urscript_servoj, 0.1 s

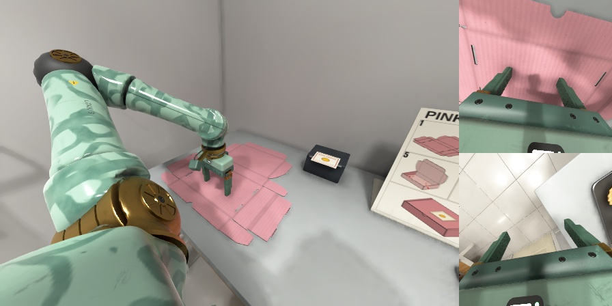R joints 125 62 -91 88 143 -129 73, 572 -400 93, 0 0 -100, 0 100 0, 110. L joints 52 125 -45 136 127 -75 62, 334 450 15, 2 1 -100, -37 93 0, 90. Torso joints 135. Base. Head 65 31. Camera 206 81 367, 37 78 -51, 90 -43 0
servoj([2.1833, 1.0741, -1.5886, 1.5364, 2.4988, -2.2470, 1.2812]) # right
rq_move(0) # right
servoj([0.9134, 2.1881, -0.7923, 2.3653, 2.2172, -1.3123, 1.0872]) # left
rq_move(47) # left
set_torso([0.135])
set_base([0.000, 0.000, 0.0000])
set_head([1.1284, 0.5352])

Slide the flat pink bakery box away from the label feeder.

servoj([2.1856, 1.0737, -1.5890, 1.5373, 2.5005, -2.2487, 1.2836]) # right
servoj([0.9135, 2.1863, -0.8063, 2.3712, 2.2094, -1.3051, 1.0858]) # left
rq_move(46) # left
set_base([0.000, 0.000, 0.0001])
